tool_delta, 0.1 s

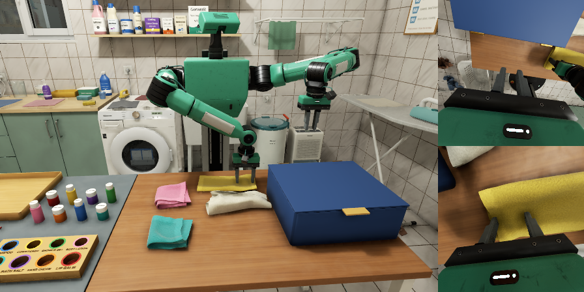R 111 573 977, 0 100 1, -100 0 -3, 56. L 360 326 969, -1 100 1, -100 -1 -7, 22. Base. Camera 1391, 0 39 92, 100 0 0

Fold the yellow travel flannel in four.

R500500504500500500500 L500500500 B500500500
